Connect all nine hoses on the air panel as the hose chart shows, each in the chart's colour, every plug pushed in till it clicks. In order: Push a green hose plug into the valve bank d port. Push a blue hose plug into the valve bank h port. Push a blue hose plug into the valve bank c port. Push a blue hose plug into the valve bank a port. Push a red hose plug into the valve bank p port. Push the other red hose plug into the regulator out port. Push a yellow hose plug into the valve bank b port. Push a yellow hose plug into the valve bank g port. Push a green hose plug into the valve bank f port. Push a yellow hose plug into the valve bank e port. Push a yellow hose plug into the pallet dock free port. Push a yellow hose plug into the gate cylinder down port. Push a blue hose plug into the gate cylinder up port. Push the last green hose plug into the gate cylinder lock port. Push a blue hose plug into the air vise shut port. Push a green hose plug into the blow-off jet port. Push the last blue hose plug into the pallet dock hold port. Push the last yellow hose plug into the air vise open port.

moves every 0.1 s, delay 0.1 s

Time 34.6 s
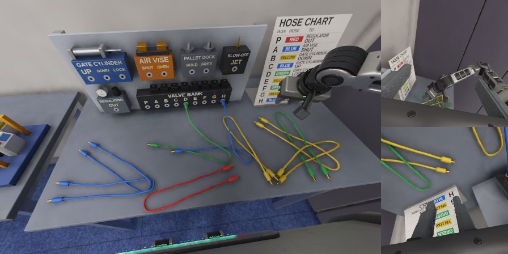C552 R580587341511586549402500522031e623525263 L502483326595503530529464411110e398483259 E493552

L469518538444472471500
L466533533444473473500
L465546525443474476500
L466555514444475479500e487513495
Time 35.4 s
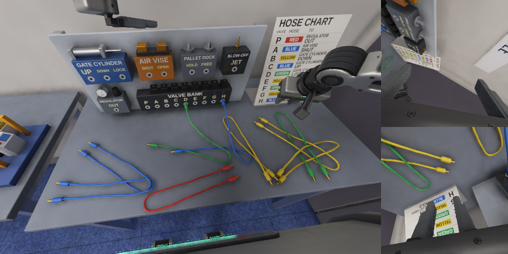C552 R580587341511586549402500522031e623525263 L477520337561539569495415553110e385497256 E493552

L482556463457482493500e492511495
L484548460461484496500e493509495
L486540459465486498500e494508496
L489533461470488499500e495508497
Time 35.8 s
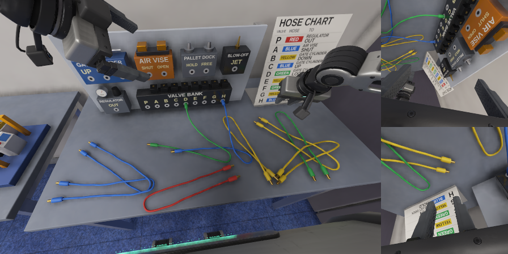C552 R580587341511586549402500522031e623525263 L468545319550574546466468588110e381502253 E493552

L491526464475491500500
L493519470480493501500
L495513476485495501500
L496508484490497501500
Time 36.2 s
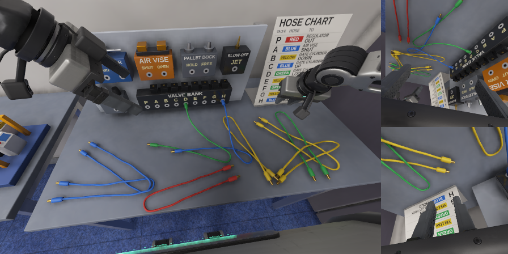C552 R580587341511587549402500522031e623525263 L466553307546584528456494590110e380504252 E493552

L498505491494498501500
hold
L500500500
hold
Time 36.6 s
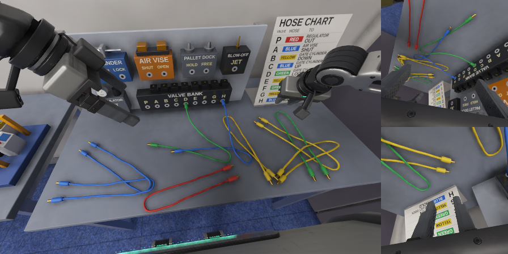C552 R580587341511586549402500522031e623525263 L465555303544587523454500589110e380504252 E493552

hold
L493507503500492500489
L484516505500483500470
L475525507500474499500
L469531508500467500478
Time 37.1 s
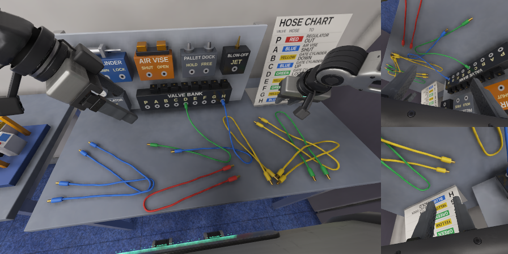C552 R580587341511586549402500522031e623525263 L458561305538587532435500576080e377506248 E493552

L466534509500463500500
L464536510500461500481
L463536510500460500500
L462536510500459501491
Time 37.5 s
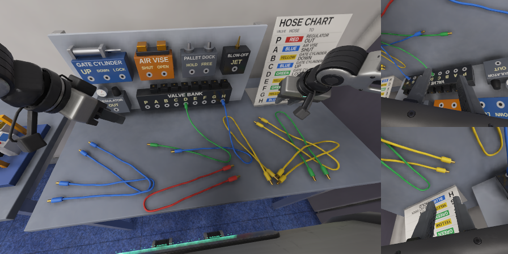C552 R580587341511586549402500522031e623525263 L445574309519587546407500536039e375512247 E493552

L462536510500459501500
L463537509500460500500
L462537509501460500500e504523517
L462536509501460500500
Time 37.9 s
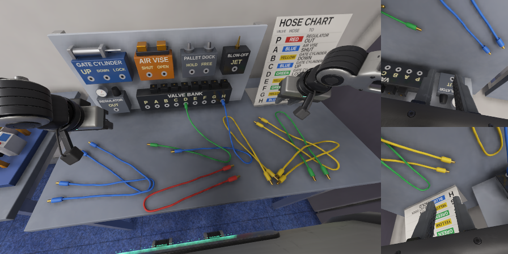C552 R580587341511586549402500522031e623525263 L427592313485587548404500471030e376520253 E493552

L463536508500460500500
L464535508500461500500
L468533507500464500500
L473528505500469500500e510512516
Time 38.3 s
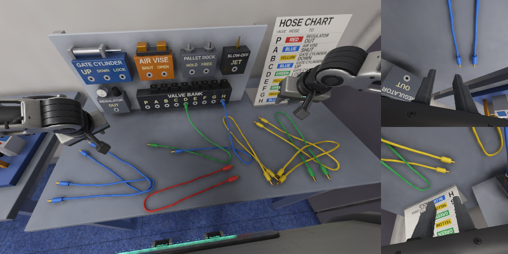C552 R580587341511586549402500522031e623525263 L412607316462587532436500423030e380528261 E493552

L480519503500478500500
L488511502500487500500
L494506501500494500500
hold
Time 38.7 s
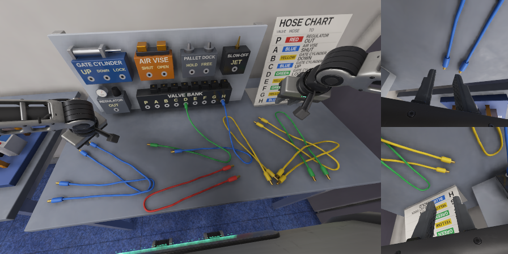C552 R580587341511586549402500522031e623525263 L406613317455587522455500411030e382531264 E493552

hold
hold
L495507503
L489515505500499500500
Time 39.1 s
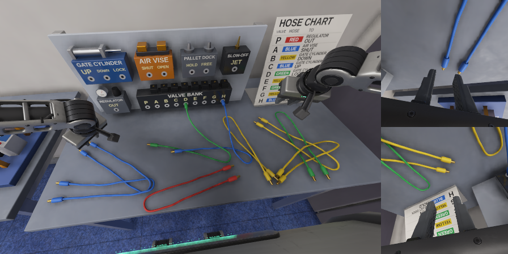C552 R580587341511586549402500522031e623525263 L404615318455587522455500410030e382531264 E493552

L486522506
L486523506
L491522504501500501500
L496518502e505506506
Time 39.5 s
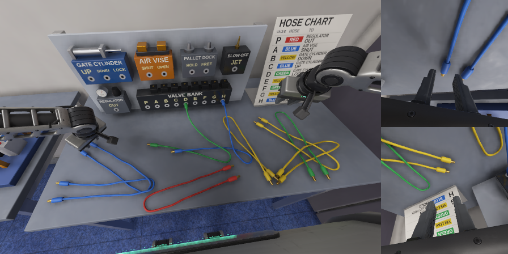C552 R580587341511586549402500522031e623525263 L399624320455586522456500410030e383536265 E493552

L499512501
L500507500
L501504500
hold
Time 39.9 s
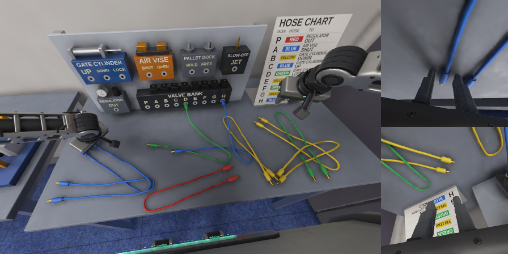C552 R580587341511586549402500522031e623525263 L399628320454586522456500410030e384537267 E493552

hold
L500500500500500500470
hold
hold
hold
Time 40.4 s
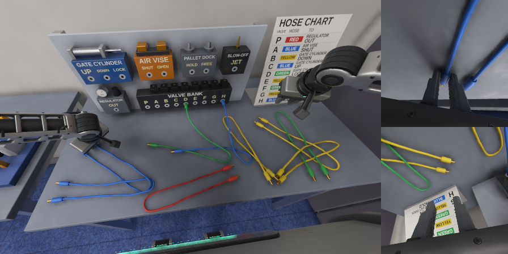C552 R580587341511586549402500522031e623525263 L399628320454586522456500410014e384537267 E493552

hold
hold
L501492500
L503483501500501500500
L510477504500504500500
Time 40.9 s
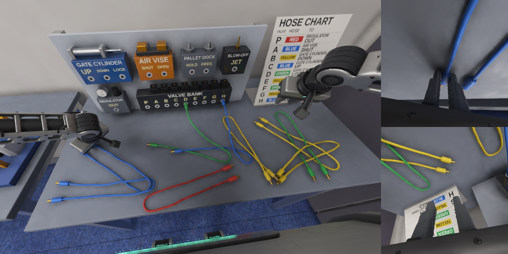C552 R580587341511586549402500522031e623525263 L400624321455586523456500410014e383536266 E493552

L519477507499507500500
L531480512500510500500
L540484515500513500500e514492518
L546490516500515500500e520494523
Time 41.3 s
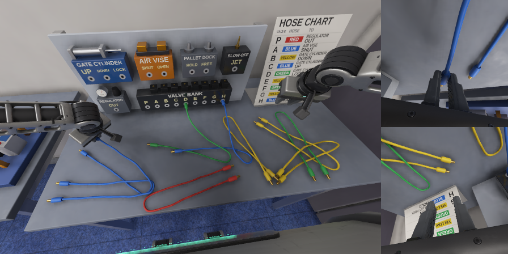C552 R580587341511586549402500522031e623525263 L410616324458586528446500416014e386532270 E493552

L549493518500516500500e523497524
L550495518500517499500e523500522
L550496518500517499500e526500522
L551495519500517500500
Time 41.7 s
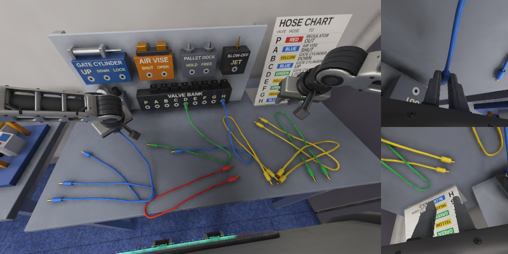C552 R580587341511587549402500522031e623525263 L430613332466586537427500432014e397531280 E493552

L551494518500517500500
L550495517500517500500
L550495518500517500500e530498517
L551495518500518499500e530498515
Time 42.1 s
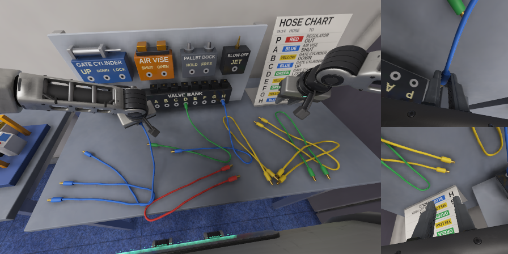C552 R580587341511586549402500522031e623525263 L455611341477586545411500455014e409531288 E493552

L550494518500517499500e530499513
L548495518500516500500e532501512
L545498518501515500500e531502510
L537503518501513499500e525506507
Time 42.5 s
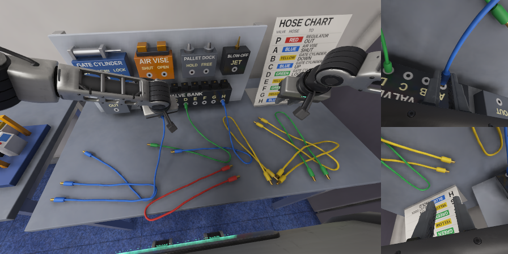C552 R580587341511586549402500522031e623525263 L473610348487587548403499475014e423532294 E493552

L526507517500510499500
L514512515500505500500
L506513513500502500500
L501512509
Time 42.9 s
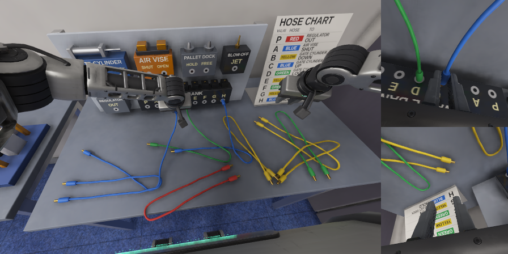C552 R580587341511586549402500522031e623525263 L483613355493587550401500487014e430536295 E493552

L499508506
hold
hold
hold
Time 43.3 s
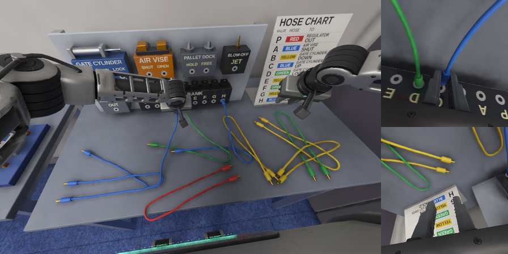C552 R580587341511586549402500522031e623525263 L483615357494587550401500487014e431538295 E493552

hold
hold
L500500502
L500500505
L500500506
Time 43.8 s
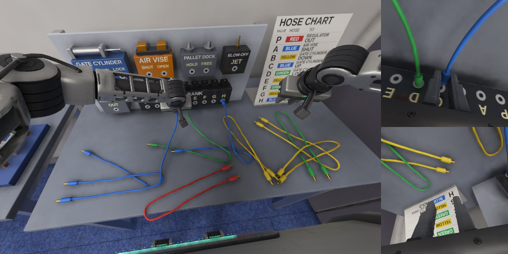C552 R580587341511586549402500522031e623525263 L483615358493587550401500487014e431538295 E493552

L499500507
L499500507
L499500508501500500500
L499499510
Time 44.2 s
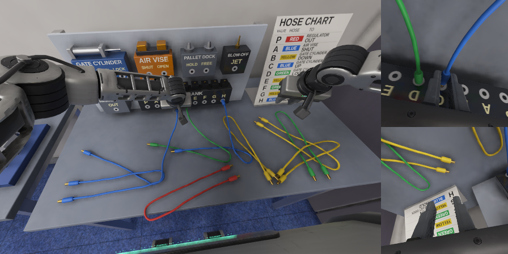C552 R580587341511586549402500522031e623525263 L482616361493586550401500487014e433539295 E493552

L498498512
L498497514
L498496514
L499496512
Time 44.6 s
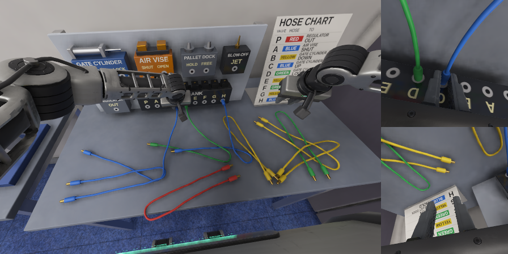C552 R580587342511586549402500522031e623525264 L482616364493588548401500487014e434540296 E493552

hold
hold
L498496512
L498496514
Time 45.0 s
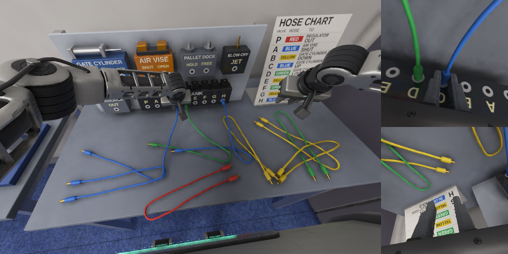C552 R580587342511586549402500522031e623525264 L482616365493587548401500487014e435540296 E493552

hold
hold
hold
L500498504
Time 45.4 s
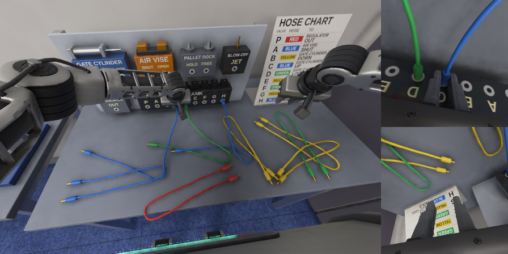C552 R580587342511586549402500522031e623525264 L482616365493587548401500487014e435540296 E493552

L500499499e498495501
L500499498
L500499498501500500517
L500499498500500500500
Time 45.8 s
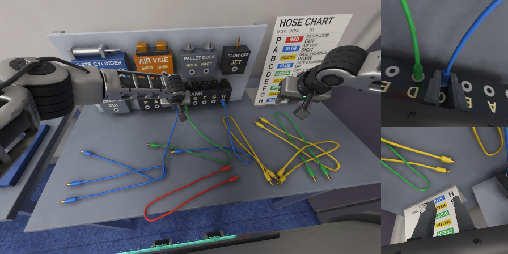C552 R580587341511587549402500522031e623525263 L482616364493586550401500487023e434539295 E493552

hold
L500500500
hold
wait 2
L500494495
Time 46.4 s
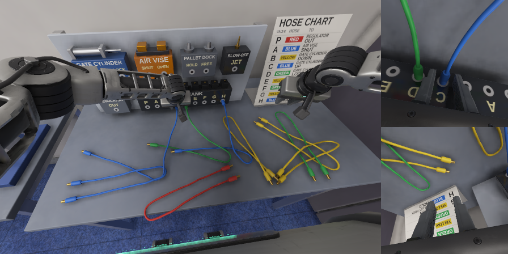C552 R580587341511586549402500522031e623525263 L482616364493586550401500487031e434539295 E493552

L501488488
L499483480500498500500
L496484473500496500500
L488486467500492500500
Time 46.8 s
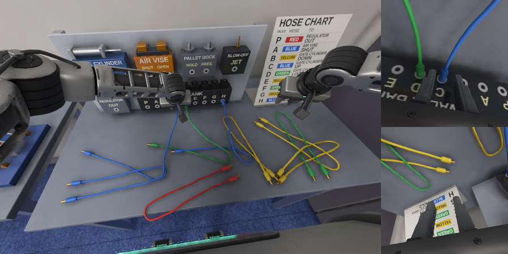C552 R580587341511586549402500522031e623525263 L482611358493586550401500485031e428534295 E493552

L479491463499488500500e479487496
L469496463499483500500
L462501463500479500500
L459504463500478500500
